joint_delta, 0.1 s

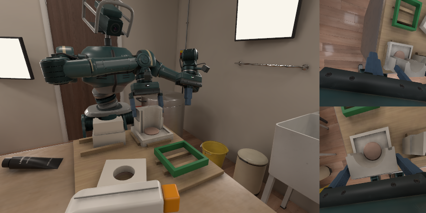R joints 90 5 -84 98 -109 96 91, 434 64 1006, 33 0 -94, 0 -100 0, 110. L joints 55 49 -33 114 -107 102 46, 475 232 1040, 33 -22 -92, -7 -98 20, 0. Torso joints 396. Base. Camera 1005 -193 1230, -84 45 -30, 47 88 3

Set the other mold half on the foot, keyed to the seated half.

R522497521494523519493501 L500500500500500500500500
